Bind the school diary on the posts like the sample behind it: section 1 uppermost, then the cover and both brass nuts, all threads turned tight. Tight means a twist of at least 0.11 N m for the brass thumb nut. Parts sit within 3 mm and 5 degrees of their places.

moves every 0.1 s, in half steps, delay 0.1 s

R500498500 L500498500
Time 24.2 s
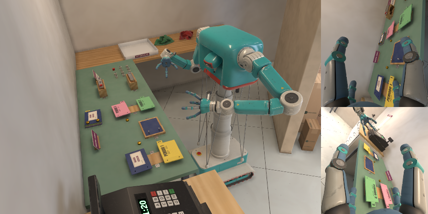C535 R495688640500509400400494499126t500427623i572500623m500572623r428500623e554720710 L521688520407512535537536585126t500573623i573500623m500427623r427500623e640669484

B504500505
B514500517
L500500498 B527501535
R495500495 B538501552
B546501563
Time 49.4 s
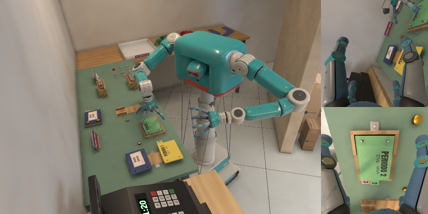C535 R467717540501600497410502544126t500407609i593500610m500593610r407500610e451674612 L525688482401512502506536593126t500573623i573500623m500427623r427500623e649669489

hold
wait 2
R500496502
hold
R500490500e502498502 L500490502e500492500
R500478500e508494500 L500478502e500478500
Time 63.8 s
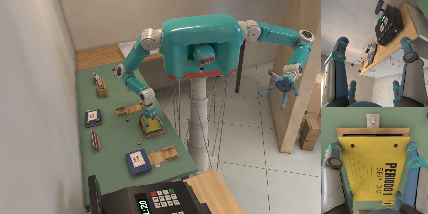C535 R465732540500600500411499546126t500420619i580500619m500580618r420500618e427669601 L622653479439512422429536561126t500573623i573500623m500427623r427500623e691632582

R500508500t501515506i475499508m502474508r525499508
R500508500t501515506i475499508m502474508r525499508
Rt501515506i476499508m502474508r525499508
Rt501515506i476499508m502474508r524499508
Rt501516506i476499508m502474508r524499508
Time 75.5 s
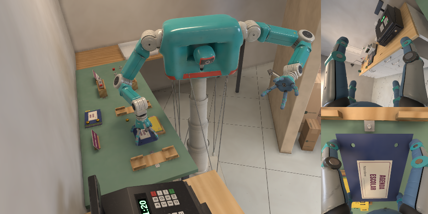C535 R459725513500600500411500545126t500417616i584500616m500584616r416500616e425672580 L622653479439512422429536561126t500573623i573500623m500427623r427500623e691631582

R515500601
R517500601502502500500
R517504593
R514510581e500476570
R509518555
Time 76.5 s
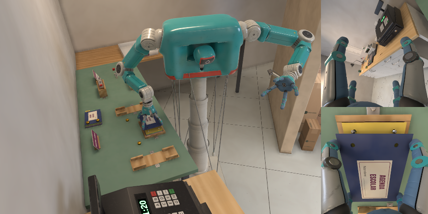C535 R464730545500600500412500547126t500417616i584500616m500584616r416500616e425666605 L622653479439512422429536561126t500573623i573500623m500427623r427500623e691631582

R503498493
R507500484
R508502480500498500500
R506502482
R504502489
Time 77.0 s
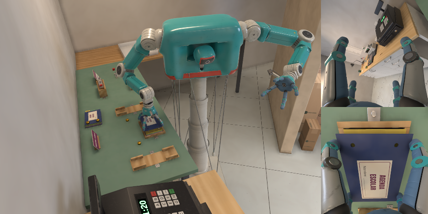C535 R465731542500600500411500546126t500417616i584500616m500584616r416500616e426668602 L622653479439512422429536561126t500573623i573500623m500427623r427500623e691631582

R501502496
R500504500
R498506500
R498506500
R500508502
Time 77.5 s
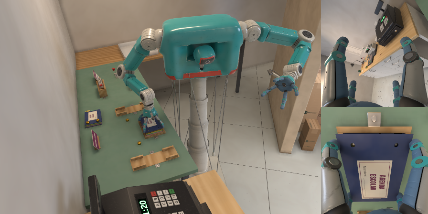C535 R465732541500600500411500546126t500417616i584500616m500584616r416500616e427669601 L622653480439512422429536561126t500573623i573500623m500427623r427500623e691631582

R500508502
R500506500
hold
hold
hold
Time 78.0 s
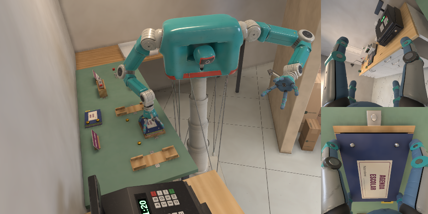C535 R465734541500600500411500546126t500417616i584500616m500584616r416500616e428669602 L622653480439512422429536561126t500573623i573500623m500427623r427500623e691631582

R500500500t500509504i485500507m500483507r516500507
R500502500t500503502i495500503m500495503r505500503
Rt500499499i501500499m500501499r499500499
Rt500498499i502500499m500502499r498500499
Rt500497498i503500498m500503498r497500498
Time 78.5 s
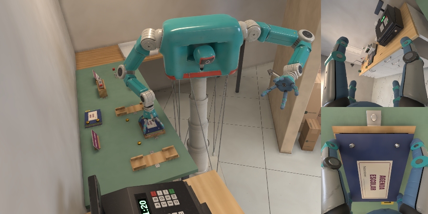C535 R465735541500600500411500546126t500415615i586500614m500586614r414500615e428670602 L622653480439512422429536561126t500573623i573500623m500427623r427500623e691631582

Rt500496497i504500498m500504498r496500498
R500496502t500491493i508500494m500509494r491500494
R500492502i507500495m500507495
R498482500t500495496m500504497
R498470500i502500499r498500499
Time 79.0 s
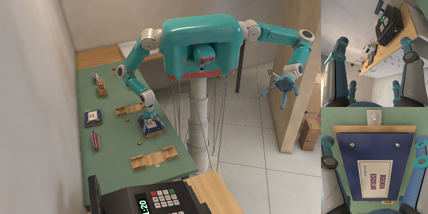C535 R466734541500600500411500546126t500406609i594500609m500594609r406500609e427669602 L622653480439512422429536561126t500573623i573500623m500427623r427500623e691631582

R500460500e487492497
R502458502e487492495
R502472500r501500500
R500488500
hold
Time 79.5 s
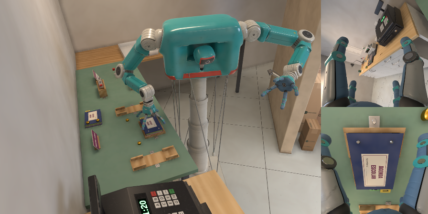C535 R465726541500600500411500546126t500406608i596500609m500594609r405500609e425668601 L622653480439512422429536561126t500573623i573500623m500427623r427500623e691631582

hold
R491490506t500504503i497500502m500495503r504500503
R482482510500494500500t500512509i489500507m500488508r512500508
R471484515500468500500i489500507m500488508r512500508
R463492519500438500500t500512509i489500507m500489508r510500507
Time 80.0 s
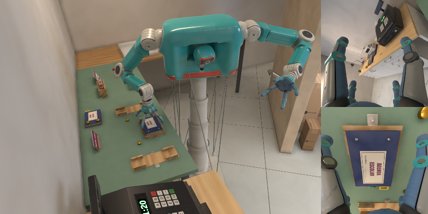C535 R463724542500600500409500542126t500412613i590500613m500588613r412500614e421663602 L622653480439512422429536561126t500573623i573500623m500427623r427500623e691631582

R461496519500416500500t500511507i489500507m500488507r512500507
R467498518500404500500t500511506i488500507m500488506r512500506e432422471
R471498515502400500500t500510504i489500506m500487505r512500505
R473496514502400500500t500508502i489500504m500490503r510500503
R474496512500400500500t500506501i490500502m500487501r512500501
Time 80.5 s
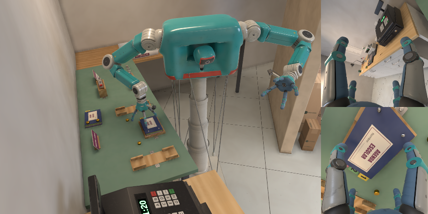C535 R454723547500600500408500462126t500429623i574500622m500571623r428500623e405644595 L622653480439512422429536561126t500573623i573500623m500427623r427500623e691632582

R476498514500398500500i487500501m500488500r513500500
R476498512502398500500t500503500i488500500m500489500r511500500
R476496510502400500500t500508500i489500500m500489500r511500500
R476496512502400500500t500509500i489500500m500489500r512500500
R478498511500398500500t500509500i489500500m500489500r511500500
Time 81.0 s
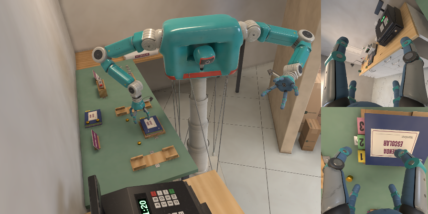C535 R448723550500600500477500403103t500438624i557500623m500554623r445500623e398628585 L622653479439512422429536561126t500573623i573500623m500427623r427500623e691632582

R478498511500398500500t500508500i489500500m500489500r511500500
R478498511502400500500t500509500i489500500m500488500r512500500
R480496511502400500500t500509500i489500500m500488500r512500500
R480496511500398500500t500509500i488500500m500489500r511500500
R478498511500398500500t500509500i489500500m500495500r505500500
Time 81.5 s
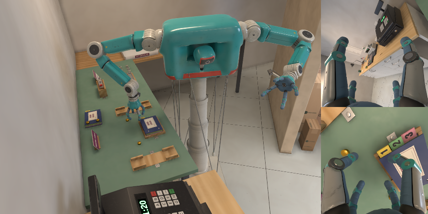C535 R442723553500600500565500424073t500451624i541500624m500538623r462500623e396618578 L622653479439512422429536561126t500573623i573500623m500427623r427500623e691632582

R478498511500398502500t500509500i495500500m500496500r505500500
R478498511502398502500t500511500i496500500
R478496511502398500500t500502499i495500499m500494499r505500499
R478496511502400500500t500507498i486500496m500487496r513500496
R478498511500400500500t500503499i498500499m500498499r502500499
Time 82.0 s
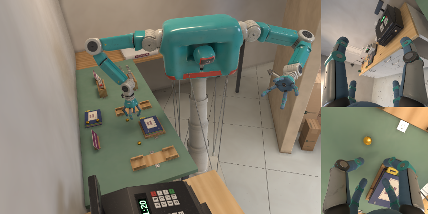C535 R436723556500600500600500509055t500463623i531500623m500531623r469500623e396611574 L622653479439512422429536561126t500573623i573500623m500427623r427500623e691632582

R476498512500398500500t500510498i492500497m500492497r508500497
R474498514502398500500t500502501i506500502m500507502r493500502
R474500514502398502500t500501501m500506502
R474502514500398502500
R471504515500398500500
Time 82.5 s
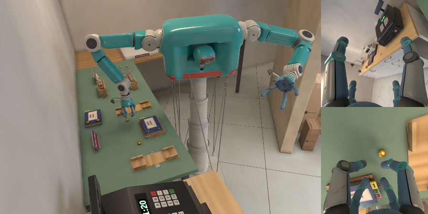C535 R430724559500600500552500586048t500469623i530500623m500530623r470500623e396606573 L622653479439512422429536561126t500573623i573500623m500427623r427500623e691632582

R469508515502402500500
R474516514502424500500
R483520508500448500500
R491514504500472500500
hold
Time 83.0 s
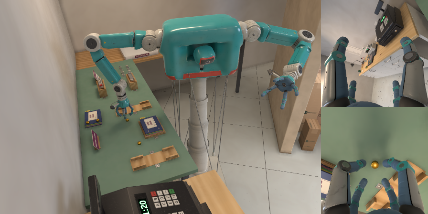C535 R424728562500600500485500599050t500468623i531500623m500532623r468500623e396607573 L622653479439512422429536561126t500573623i573500623m500427623r427500623e691632582

hold
hold
hold
R505516505
R508534508
R506538509
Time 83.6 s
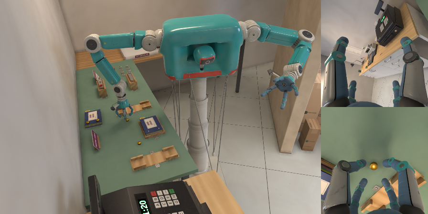C535 R424731563500600500483500599050t500468623i531500623m500532623r468500623e396611573 L622653479439512422429536561126t500573623i573500623m500427623r427500623e691632582

R503534505
R503528503
R500522502
R500512502
R500502500
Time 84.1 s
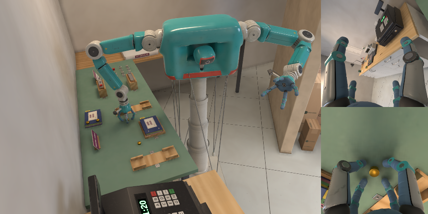C535 R425739564500600500483500599050t500468623i531500623m500532623r468500623e396618573 L622653480439512422429536561126t500573623i573500623m500427623r427500623e691631582

hold
hold
R498498500t500509500i491500500m500492500r508500500
R500496500t500512500i488500500m500488500r511500500
R500496500t500512500i487500500m500488500r512500500
R500496500t500512500i487500500m500487500r512500500
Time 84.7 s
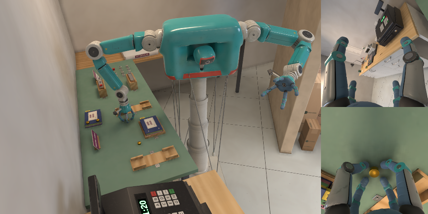C535 R425739564500600500483500599031t500479623i522500624m500523623r477500623e396618573 L622653479439512422429536561126t500573623i573500623m500427623r427500623e691632582

Rt500505500i494500500m500494500r507500500
Rt500505500i494500500m500494500r505500500
Rt500503499i495500498m500495498r504500499
Rt500510495i486500493m500486493r512500494
Rt500515491i479500487m500479487r520500488
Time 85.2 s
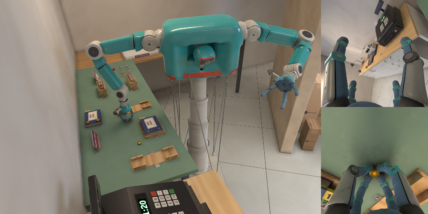C535 R425738564500600500483500599017t500486623i515500623m500516623r484500623e396618573 L622653480439512422429536561126t500573623i573500623m500427623r427500623e691632582

R500496500t500514492m500480488r518500489
R500486500r518500490
R500470500t500514492i479500487m500478487r520500488
R502450500500496500500i478500486
R505438497500490500500t500515491m500478486r521500487
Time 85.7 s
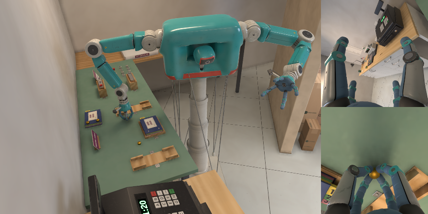C535 R425733564500600500482500598014t500487622i513500622m500515622r486500622e396612573 L622653480439512422429536561126t500573623i573500623m500427623r427500623e691632582

R519436475500478500500
R535444449500464500500
R549468429500454500500
R556488422500450500500
R562498420502448500500
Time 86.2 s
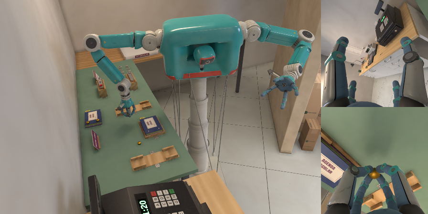C535 R435722550500600500451500587014t500487622i513500622m500514622r486500622e396608568 L622653479439512422429536561126t500573623i573500623m500427623r427500623e691632582

R565500424502448500500
R570500429500456500500e511554442
R574498436500468500500
R573500444500474500500
R567502454500478498500
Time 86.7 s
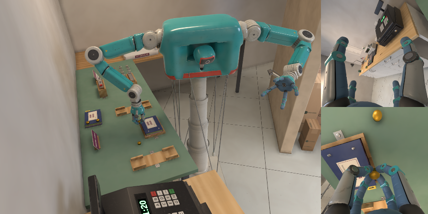C535 R454722532500600500422499563014t500487622i513500622m500514622r486500622e400623553 L622653479439512422429536561126t500573623i573500623m500427623r427500623e691631582

R550506466500482498500
R530510481500486500500
R515508493500490500500
hold
hold
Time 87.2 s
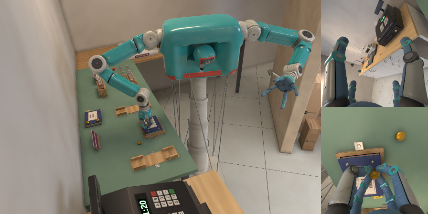C535 R461724527500600500415500553014t500487622i513500622m500514622r486500622e403629547 L622653479439512422429536561126t500573623i573500623m500427623r427500623e691631582

hold
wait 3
R503510495
R508522490
R508522490
R506514492
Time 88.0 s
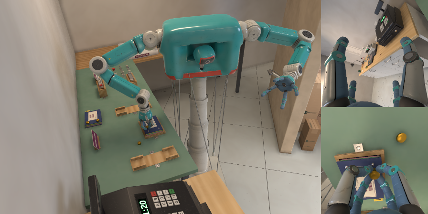C535 R462727525500600500416500554014t500487622i513500622m500514622r486500622e405632545 L622653479439512422429536561126t500573623i573500623m500427623r427500623e691631582

R505508497
R502506500
R500506502i479500487m499479487
R500506502
R500506500
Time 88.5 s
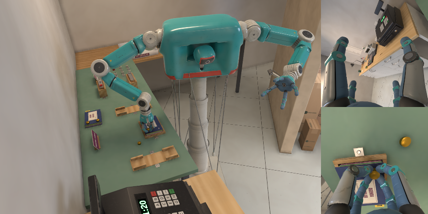C535 R463730524500600500416500554014t500487622i513500622m500514622r486500622e406635545 L622653479439512422429536561126t500573623i573500623m500427623r427500623e691631582

R498508500
hold
hold
hold
R498502502500550500500
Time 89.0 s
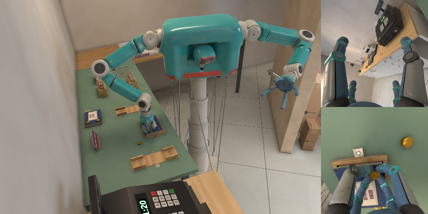C535 R463731524501600500416500554014t500487622i513500622m500514622r486500622e406635545 L622653480439512422429536561126t500573623i573500623m500427623r427500623e691631582

R498502502500598500500
R498502502500616500500
R498502502500618502500
R500502502500620502500e500534537
R500502502498620500500
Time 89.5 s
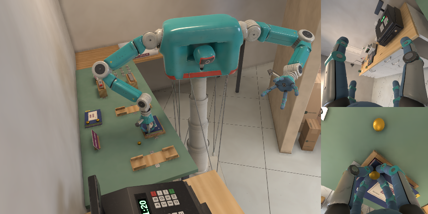C535 R463731524500600500499500600014t500487622i513500622m500514622r486500622e405641552 L622653479439512422429536561126t500573623i573500623m500427623r427500623e691631582

R500502502498620500500
R500502502500620500500
R502502502500620500500m499479488r520500488
R502502502498620500500
R502502502498618498500m499479488e514540544
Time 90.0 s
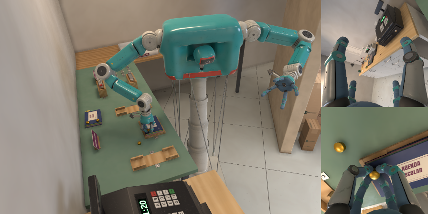C535 R463731524499600500589500546014t500487622i513500622m500514622r486500622e407649561 L622653480439512422429536561126t500573623i573500623m500427623r427500623e691631582

R502502502500618498500m499479488
R502502502500620500500m499479488
R502504502498620500500m499479488
R502504502498620500500m499479488
R504504501500620498500m499479488e539552553
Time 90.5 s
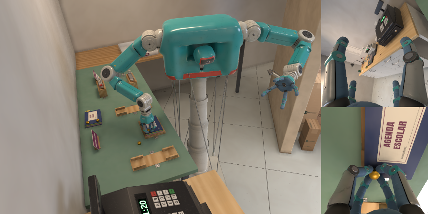C535 R463731524500600500582500443014t500487622i513500622m500514622r486500622e412659573 L622653480439512422429536561126t500573623i573500623m500427623r427500623e691632582

R504504499500620498500m499479488
R504504501498620500500m499479488
R504504501498620500500m498479488
R504504499500620498500i480500488m498479488
R502504500500620498500m498479487r521500487
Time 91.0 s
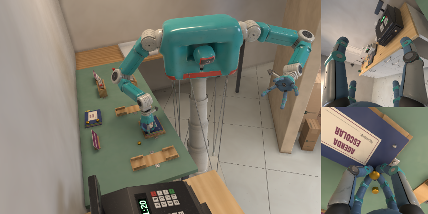C535 R463731524500600500486500401014t500487622i513500622m500514622r486500622e425672586 L622653480439512422429536561126t500573623i573500623m500427623r427500623e691632582

R502504502498620500500m498479487
R502504502498620500500m498479487
R502504502500620500500m498479487
R502504502500620500500m498479487
R502504502500612500500m498479487
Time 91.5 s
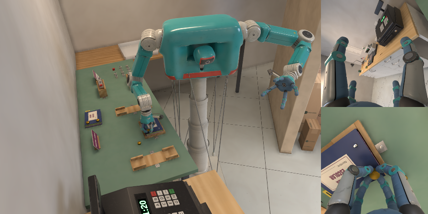C535 R463731524500600500405500467014t500488622i513500622m500515622r486500622e447683595 L622653480439512422429537561126t500573623i573500623m500427623r427500623e691632582

R502504502500570500500m498479488
R502504502500528500500m498479488
Rm498478488
Rm498478487
R502504502500508500500m498479488
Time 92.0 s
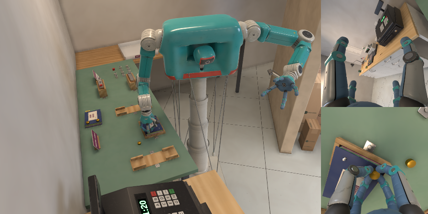C535 R463731524500600500400500498014t500488622i513500622m500515622r486500622e454685596 L622653480439512422429536561126t500573623i573500623m500427623r427500623e691632582

R502504502500544500500m498478488
R502504502500584498500m498478487
R502504502500604498500m498478488
R502504502500608498500m498479488
R502504502500608498500m498479488e589504486
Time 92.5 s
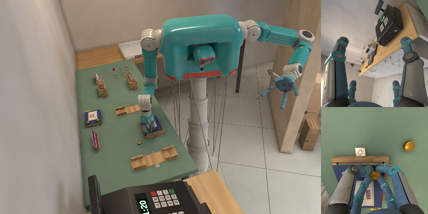C535 R463731524500600499423500563014t500487622i513500622m500514622r486500622e473688595 L622653480439512422429536561126t500573623i573500623m500427623r427500623e691632582

R502504502500602498500m498479488
R504504501500564500500m498479488r521501487
R504504501500524500500i480501488m498479488r521501487
Ri479501488m498479488
Ri479501488m498479488
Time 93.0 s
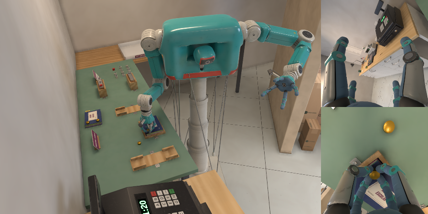C535 R463731524500600500461500592014t500487622i513500622m500514622r486500622e484688592 L622653480439512422429536561126t500573623i573500623m500427623r427500623e691632582

R502504502502506500500i479501488m498479488r521501487
R502504500502526498500i479501488m498479488
R502504502500548498500i479501488m498479488e519496496
R504504501500560498500i479501488m498479488r521501487e510496500
R504504501500558498500i479501488m498479488r521501487e500500502
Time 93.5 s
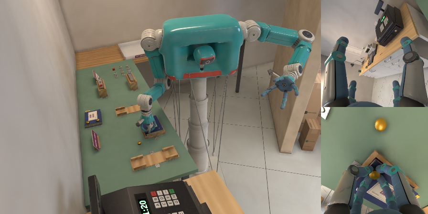C535 R463731524500600500489500599014t500487622i513500622m500514622r486500622e486687591 L622653480439512422429536561126t500573623i573500623m500427623r427500623e691631582

R504504501500536498500i479501488m498479488r521501487
Ri479501488m498479488r521501487
Ri479501488m498479488r521501487
Ri479501488m498479488r521501487
R504504499500502498500t500512493i484501491m498484491r516501491
R504504499500506498500t500504498i494500498m499494498r506500498
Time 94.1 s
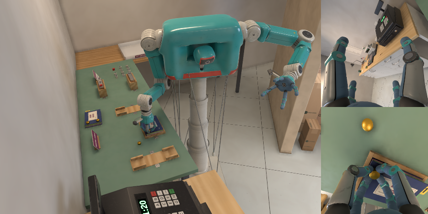C535 R463731525500600500505500600014t500487622i513500622m500514622r486500622e487687591 L622653480439512422429536561126t500573623i573500623m500427623r427500623e691632582

R504504499500506500500t500499500i501500500m500501500r499500500
R504504499500500500500t500498500i502500500m500502500r498500500
R504504499500490498500t500497500i503500500m500503500r497500500e487500505
R502502502502480498500t500496500i504500500m500504500r496500500
R502498502502470500500t500496500m500504500r495500500
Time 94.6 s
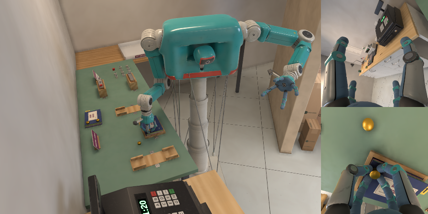C535 R463731525500600500500500600020t500484622i516500622m500517622r483500622e485688592 L622653480439512422429536561126t500573623i573500623m500427623r427500623e691631582

R502494500500464500500t500496500i503500500m500504500
R500490500500458500500t500498500
R500492500500428500500i501500500m500500501r501500500e437500512
R500494500500398500500i501500500r501500500e407498517
R498498502502384500500t500499501i502500501m500500501r500500501
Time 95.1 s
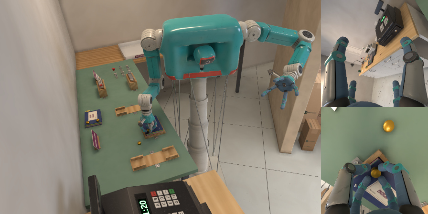C535 R463729524500600500445500583026t500480622i519500622m500520622r481500622e471688595 L622653480439512422429536561126t500573623i573500623m500427623r427500623e691631582

R498498502502382500500r499500501
R500498500500380500500t500498501m500501500r498500501e397478499
R500498500500380500500
R498498500500380500500i501500500m500501500
R498496502502380500500
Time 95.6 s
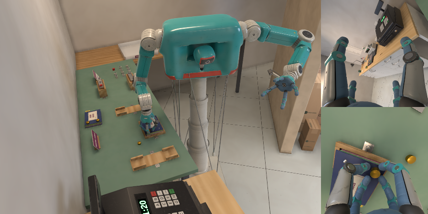C535 R463730524500600500401500487029t500479623i521500623m500521623r479500623e444682594 L622653480439512422429536561126t500573623i573500623m500427623r427500623e691631582

R500496502502380500500e407460470
R500498500502380500500
R498498500500380500500
R498496500500382500500
R498496500502382500500
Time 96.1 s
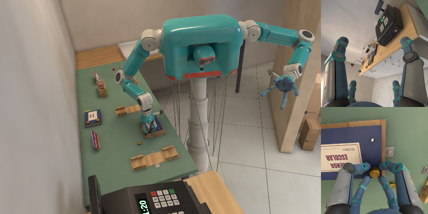C535 R463729525499600500469499405029t500478623i522500623m500521623r479500623e422670585 L622653479439512422429536561126t500573623i573500623m500427623r427500623e691632582

R500498498502380500500
R500498500502380500500
R498498500502380500500
R498498500502380500500
R498498500500382500500
